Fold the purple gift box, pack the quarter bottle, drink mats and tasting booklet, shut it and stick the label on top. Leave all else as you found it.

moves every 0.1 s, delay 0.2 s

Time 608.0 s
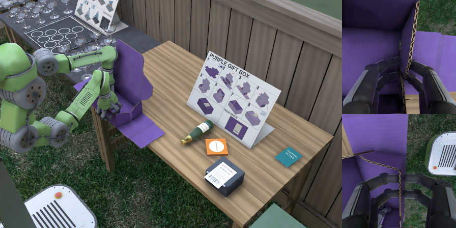C543 R429797567507598518427517434003t519497623i518515625m482514624r482499628e387747490 L411807614479597490432492573000t518510647i518497643m482494639r482508640e361730580

Rt500482506i500508503m500509503r500485500
Rt500477507i500515505m500516505r500473502
Rt500479504i500517505m500518505r500473502
Rt499486502m500511503r500479502
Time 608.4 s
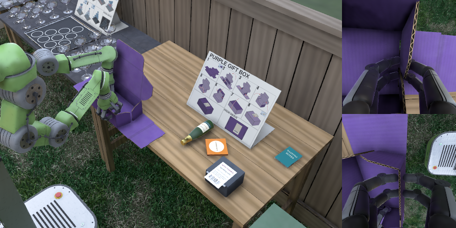C543 R429797566507598518427517433014t519487628i518517627m482517627r482494628e387747490 L411807614479597490432492573000t518510647i518497643m482494639r482508640e361730580

Ri500505500r500490500
Rr500496500
Rt500499500
hold
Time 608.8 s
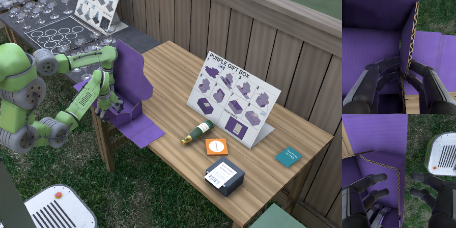C543 R429797566507598518428518433046t518469631i518531631m482531631r482469631e387747489 L411807614479597490432492573000t518510647i518497643m482494639r482508640e361730580

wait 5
R500501502
hold
hold
R501498503499501501500
R499482510495503505500
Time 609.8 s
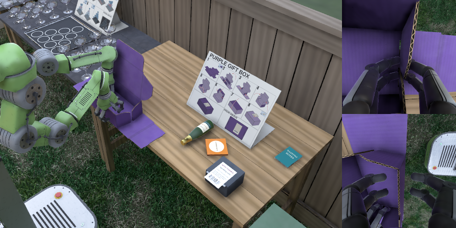C543 R429797566507598518428518433047t518469631i518531630m482531631r482469631e387747489 L411807614479597490432492573000t518510647i518497643m482494639r482508640e361730580

R498466517492505509500
R505467510493512510500
R515479498495519510500
R523489487497523509500
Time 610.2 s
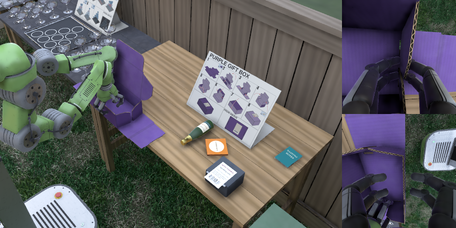C543 R428787570500599512423507437047t518469631i518531630m482531631r482469631e391742496 L411807614479597490432492573000t518510647i518497643m482494639r482508640e361730580

R527494481498526508500
R529497479498527507500
R529498478498527507500
R528498475499527508500
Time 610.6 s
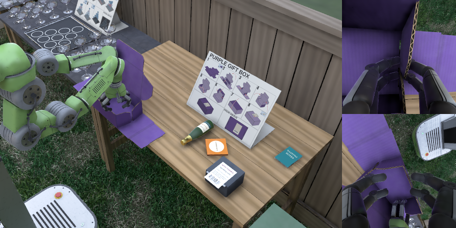C543 R437782563491599509405494468047t518469631i518531630m482531631r482469631e396735499 L411807614479597490432492573000t518510647i518497643m482494639r482508640e361730580

R526498471501526509500e509496489
R525500466503525511500e508501485
R524502462504524512500e506502483
R522506462505524512500
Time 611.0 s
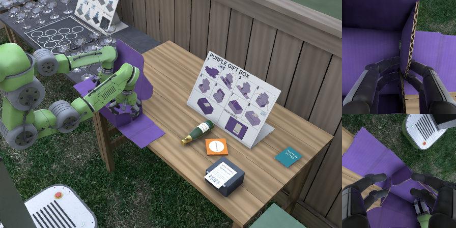C543 R448781551483597515402481507047t518469631i518531630m482531631r482469631e400732495 L411807614479597490432492573000t518510647i518497643m482494639r482508640e361730580

R520511464506524512500
R518521468506524513500
R515529471507523514500
R514533473507522513500
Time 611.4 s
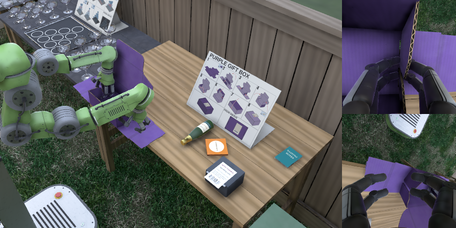C543 R457784535473591532416462538047t518469631i518531630m482531631r482469631e403732488 L411807614479597490432492573000t518510647i518497643m482494639r482508640e361730580

R514535473507523513500
R513536473508523513500
R512536474508523513500
R512536475507523513500
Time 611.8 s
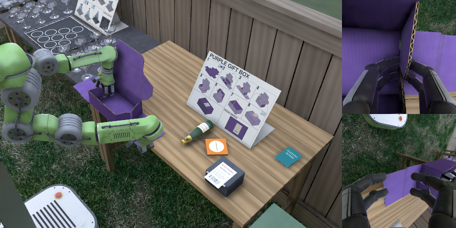C543 R463798523469580552443441557047t518469631i518531630m482531631r482469631e407737482 L411807614479597490432492573000t518510647i518497643m482494639r482508640e361730580

R511537478507522513500
R507543489506515508500
R504548501504508503500
R501550508502504501500
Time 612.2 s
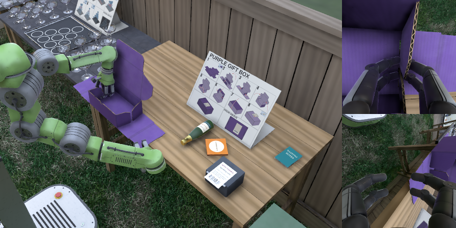C543 R468813513473566570476425562047t518469631i518531630m482531631r482469631e413742476 L411807614479597490432492573000t518510647i518497643m482494639r482508640e361730580

R499549512502503500500
R497536517501502499500
R495520521500501499500
R493508525
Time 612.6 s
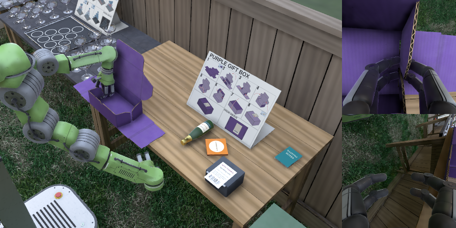C543 R468833516476561576482421558047t518469631i518531630m482531631r482469631e421748474 L411807614479597491432492573000t518510647i518497643m482494639r482508640e361730580

R492502525
R495500516
R498500507
hold
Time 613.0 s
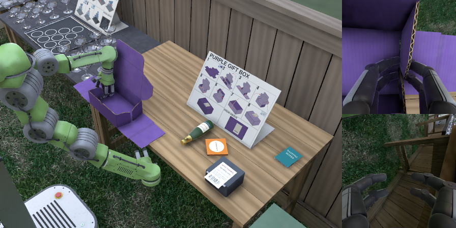C543 R465836525477561575482421559047t518469631i518531630m482531631r482469631e419751478 L411807614479597490432492573000t518510647i518497643m482494639r482508640e361730580

hold
R501486500499500500500
R502471500497499500500
R502464501497498499500
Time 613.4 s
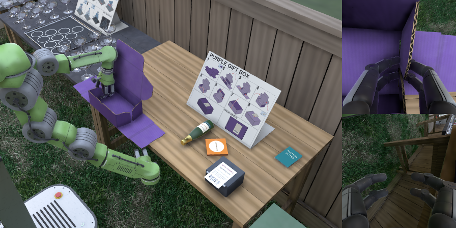C543 R465835526477561575482421559047t518469631i518531630m482531631r482469631e418751478 L411807614479597490432492573000t518510647i518497643m482494639r482508640e361730580

R501463502497497499500
R500463504497495499500
R500464507496493499500
R499464510494491499500
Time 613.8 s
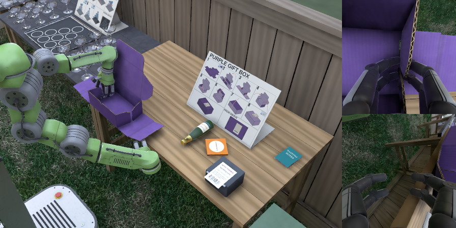C543 R465820525476566572479425562047t518469631i518531630m482530631r482469631e411748479 L411807614479597490432492573000t518510647i518497643m482494639r482508640e361730580

R498464511493489498500
R497465514492488497500
R496466518491488496500m500501499
R496470523490488495500m500502499
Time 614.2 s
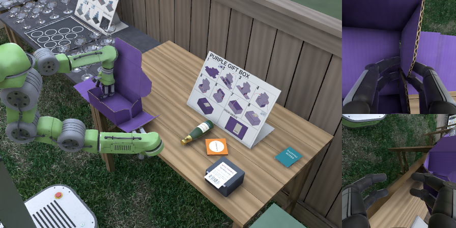C543 R464804528470573562468431565047t518469631i518531630m482530631r482469631e409742481 L411807614478597490432492573000t519510647i518497642m482494639r482508640e361730581

R497473528489488494500
R497478533489489493500m500501500
R496482536489491493500m500500501
R494486538490493493500i500503501m500499501
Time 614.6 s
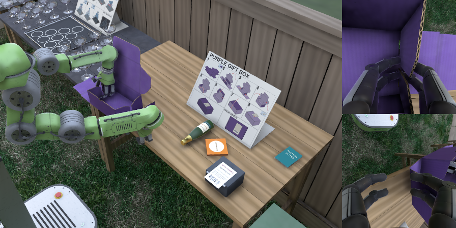C543 R462792537468583545451445567044t518469631i518529630m482532630r482469631e409735486 L411807614479597490432492573000t519510647i518497642m482494639r482508640e362730581

R491491537491494493500
R490496533493497494500i500504502m500499500
R489500530495499496500i500503501
R487503526497500498500i500501500
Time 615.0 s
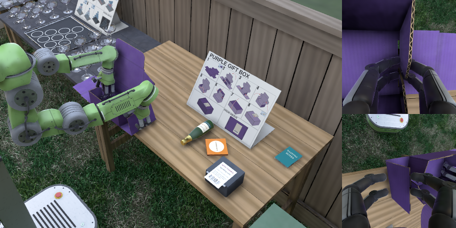C543 R459787551474592530438460568046t518469631i518531631m482531631r482469631e409732493 L411807614479597490432492573000t518510647i518496643m482494639r482508640e361730581

R486504524498500499500i500499500
R485501522499500499500t500501499i500498499
R483499522t500502499
R483502521
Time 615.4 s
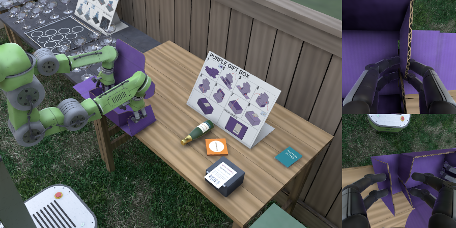C543 R453788561477594525437466570048t518468631i518532631m482531631r482469631e407732498 L411807614479597490432492573000t518510647i518496643m482494639r482508640e361730580

R484508520500500500500
R489511515496500497500
R493513510492500493500
R496514506489500490500
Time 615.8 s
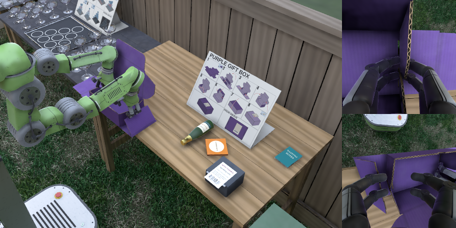C543 R446790569478594524437467570045t518470630i518531630m482531631r482469631e405732501 L411807614479597490432492573000t518510647i518496643m482494639r482508640e361730580

R497517504488500489500
R497524503488501490500t501499501
R497529501488500491500r500496504
R497526499492500495500r500494507
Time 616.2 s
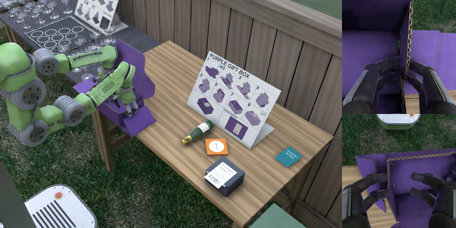C543 R445794571493599509433489574044t518471630i518531630m482531631r482473626e403733505 L411807614479597491432493573000t518510647i518496643m482494639r482508640e361730580

Rt500498502r500492510
Rt500498502r500492512
R496520496499500504500t500497502r500490513
R497520497499499504500t499499501i500497500m500497500r500494511
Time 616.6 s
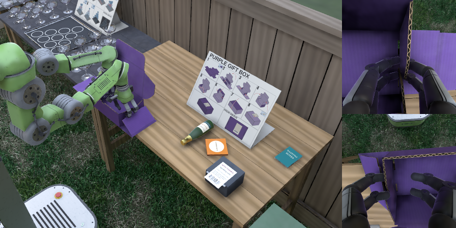C543 R446797572504600501433502575045t519470630i518531630m482531631r482474622e401734508 L411807614479597491432493573000t518510647i518496643m482494639r482508640e361730581

R500520499499497505500t499500501i500495500m500495500r500499509
R503520500498496506500m500495500
R501521498495497509500i500496500m500496500r500499508
R499522497492498513500r500499509
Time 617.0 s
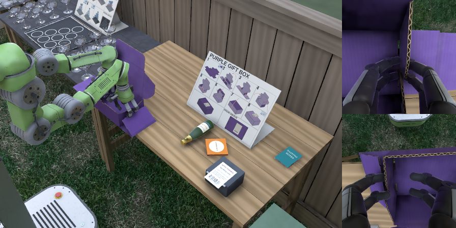C543 R446797572503600500432502573041t518471630i518528630m482528631r482475622e402734509 L411807614480597491432493573000t518510647i518496643m482494639r482508640e361730581

R496524495490499516500t500505499i500492497m500491497r500502507
R494525493490499516500t500511496i500483492m500483492r500509505
R492526491490499516500t500514495i500481491m500480490r500511506
R492524491489499517500t500509498i500490496m500490496r500503512e519499518 Le500503501
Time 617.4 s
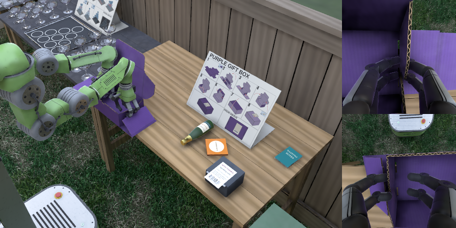C543 R446797570493599489431503573032t518474629i518522629m482522629r482481617e406730514 L411807614480597491432493573000t518510647i518496643m482494639r482508640e361730581

R497512494490499515500t500503501i500498501m500498501
R496505495491499512500t500501502i500503505m500503505r500498504
R497502496t500501502i500502505m500502504r500498503
R499501498498500503500t500502502m500501504r500498504
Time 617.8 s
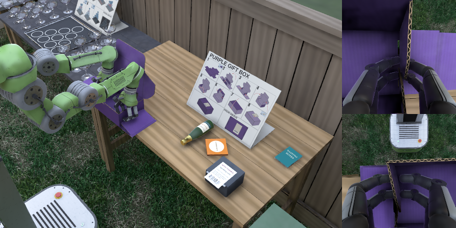C543 R443804566475593475430500571009t518484627i518509624m482509624r482489625e413728522 L411807614479597490432492573000t518510647i518496643m482494639r482508640e361730580

Ri500500502
Rr500497504
Rt500503500i500498500m500498500r500498503
R501503499t500507497i500491496m500491495r500505499
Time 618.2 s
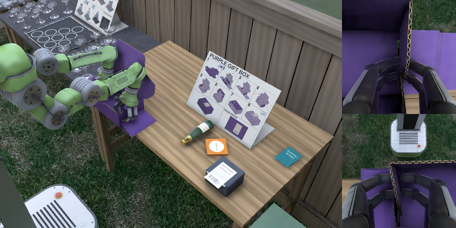C543 R442804566471591471430500571010t518485630i518511629m482511629r482490626e416726525 L411807614479597490432493573000t518510647i518496643m482494639r482508640e361730580

R502503498t500512493i500484490m500483490r500512494
Rt500514491i500482487m500481487r500515491e497513495
R502502498i500487491
R503502497t501512492
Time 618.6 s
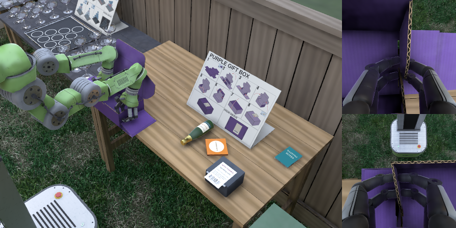C543 R443804565471591472429499571000t518488629i518504626m482509628r482493626e416726525 L411807614479597490432493573000t518510647i518496643m482494639r482508640e361730580

R504502497i500486491m500480487
R504502496m500480486
R505503495i500485490
R505503494
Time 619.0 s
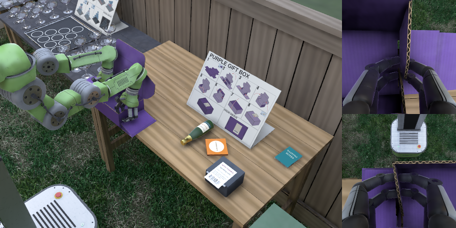C543 R443804565471591472429499570000t519489629i518505626m482509629r482493626e416728524 L411807614479597490432493573000t518510647i518496643m482494639r482507640e361730580

R506503494
hold
R505503494498502499500
R504503495495501497500
R503504496493500496500
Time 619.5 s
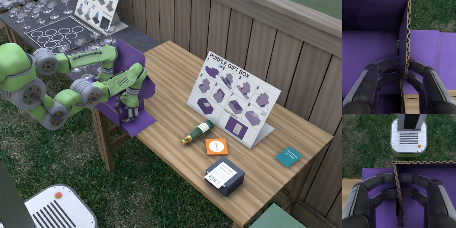C543 R443804565471591472429499570000t519490629i518506627m482510629r482494626e416728524 L411807614479597490432493573000t518510647i518496643m482493639r482507640e361730580

R503504496494501497500
hold
hold
R504507495t499510493i500487492m500481489r500511493
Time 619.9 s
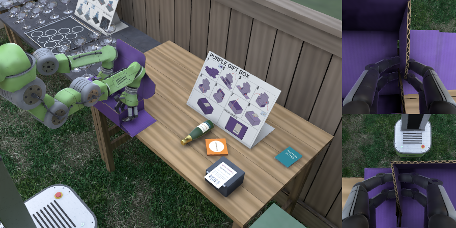C543 R443804565475591467428505569000t519490629i518506627m482510629r482494626e416727526 L411807614479597490432493573000t518510647i518496643m482493639r482507640e361730580

R504511495t499508494i500490494m500484491r500507495
R504514495t499506496i500492496m500487493r500505497
R504516495t500504497i500494498m500488495r500503499
R504518495t500503498i500495499m500490496r500502500
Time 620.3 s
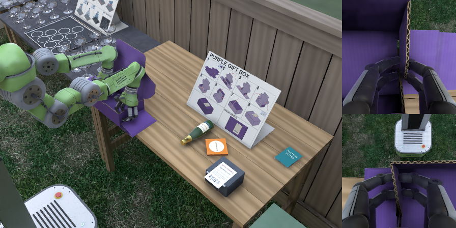C543 R443804565475591467428506569000t518490629i518506626m482511628r482494626e416727526 L411807614480597490432493573000t518510647i518496643m482493639r482507640e361730580

R504519496t500502499i500496499m500490497r500500502
R503518496m500490496r500499504
R502519496t500501500i500496498r500498506
R503520496i500497499m500490497r500497507
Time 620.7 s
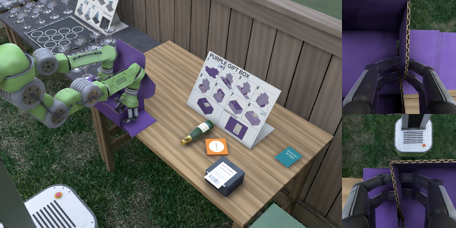C543 R444806564476591467428506569000t518491627i518507627m482513629r482495621e416728526 L411807614480597490432493573000t518509647i518496643m482493639r482507640e362730581

R503521496
hold
R504502502500500501500m500490496r500496511 L504503502500500501500
Rt500500501
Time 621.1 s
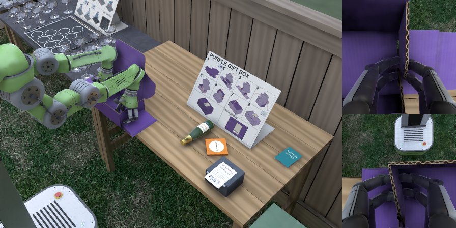C543 R444808564477592468429507570001t518491627i518507627m482513630r482495617e416730525 L411807614480598490432493573000t518509647i518496643m482493639r482507640e362730581

R503504501r500497508
hold
hold
R497508496497501502500i500498499
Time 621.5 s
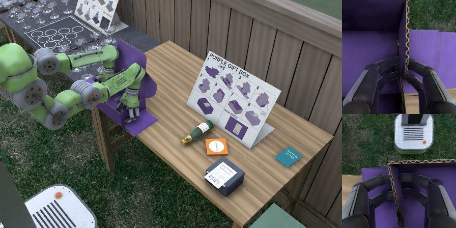C543 R445807566478593469428506570001t518490629i518506628m482512631r482495621e415730525 L413807615480598491432493573000t519509647i518496643m482494640r482508641e362729581

R497511495496501503500e505503505 Le501500501
R496513493496501504500r500497507e505506505 Lr500488495e501499501
R496515492496501504500
R496515492496501503500
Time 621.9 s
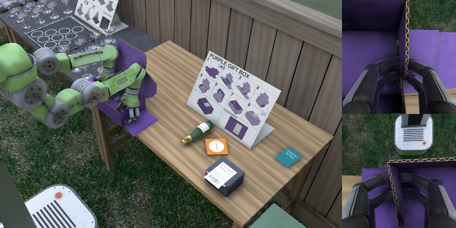C543 R445807565477592468429507570001t518489629i518506627m482512630r482495620e416729526 L413807615480598491432493573000t519509647i518496643m482494641r482508641e362729581

hold
hold
R497512494 L499502500
R497509496 L500499501
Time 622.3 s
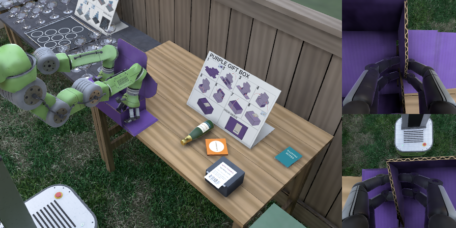C543 R445807565476591466429507570000t518489629i518506627m482512630r482495619e417729527 L412807615480598491432493573000t519509647i518496643m482494641r482508641e362729581

R498507497
R499504498i500499499m500492496 L501499500
R500501500
R500500500498501502500 L500500500
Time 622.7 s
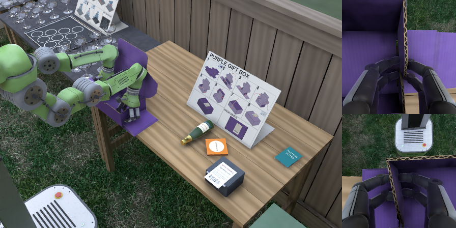C543 R445807565475591466429507570001t518489629i518506627m482512630r482494619e417729527 L412807615480597491432493573000t519509647i518496644m482494641r482508641e362728581

R498500498r500498506 L498500498499501500500
R494501495499502501500 L495501496499503500500
R491501493499503501500m500493496r500499504 L493501494500504500500
R490502491499503501500m500493497r500499503 L493501493500503501500
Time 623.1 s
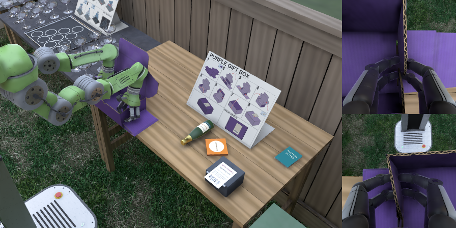C543 R445806566474590465429507570001t518489630i518506627m482511630r482494623e418727528 L413806615480597490432493573000t519509647i518496644m482494641r482508641e362728581

R491502491500503500500 L495502495
R492502493500503500500r500499502 L497503497
R494502495r500500502 L497506498
L497510498
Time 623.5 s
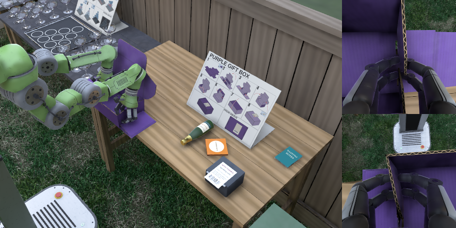C543 R442806563473590466432507573001t518488630i518505627m482511630r482494623e415728525 L411806614479597491435493576000t519509647i518496644m482494641r482508642e360729579

Rr500500501 L497514498
L496516497
R499502499 L496515497
hold
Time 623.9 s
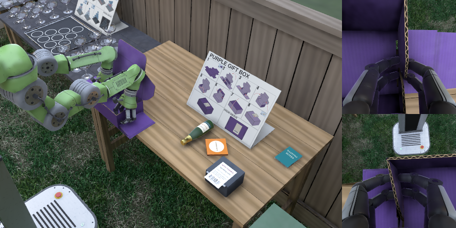C543 R441806562472590466433507574001t518489629i518505627m482512631r482494623e415728524 L411807614479598492435493576000t519509647i518496643m482494640r482507641e360730579

hold
R500501500500500500500t500501499m500497498r500500501
R501499501501500499500t500500501m500499500r500500501
R502498502502500499500t500499500i500501500m500501500r500499500e497506495 L496514497498500501500
R502497502503500499500t500498500i500502500m500502500r500498500e497508494
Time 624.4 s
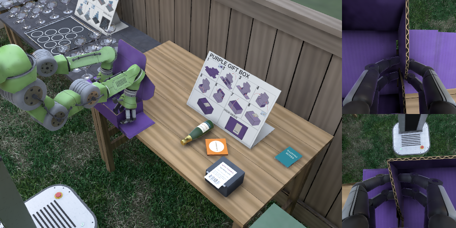C543 R441806562472590466432507573001t518489629i518505627m482512631r482494623e415728525 L411807614480598492435492576000t519509647i518496643m482494640r482507641e360730579

R503496502503500499500t500497499i500503500m500503499r500497500e497505495 Le500505501
R503496503503500499500t500497499i500504500r500496500
R503497503503500499500t500492501i500512502m500508500r500487504
R504497504504500497500t500487502i500518503m500513500r500476507
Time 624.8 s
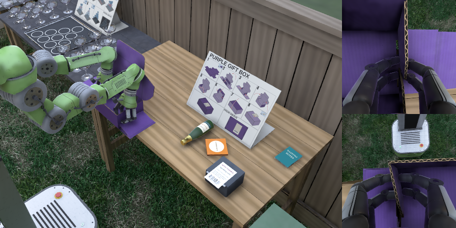C543 R442805563474591469432505574005t518487629i518507627m482514631r482493623e414731522 L411807614480598492435493576000t519509647i518496643m482494639r482508640e360731579

R508497506508500494500t500485503i500520503m500515500r500468509
R512498508513500492500r500465509 L495514498
R515498507515501490500i500508501r500464508
R516499507515501490500r500464507
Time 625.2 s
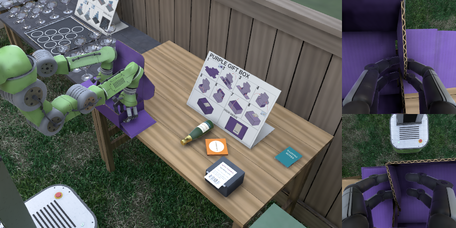C543 R443803566478595477432502574033t518474631i518523629m482525631r482484624e412732519 L411807613481598492435493576000t519508646i518495643m482494640r482507640e360731579

R517500507514501490500r500464506
R513499511514501490500r500487500
R502498515510501493500t501500499r500513498
R490499518505500496500t501501498r500518497
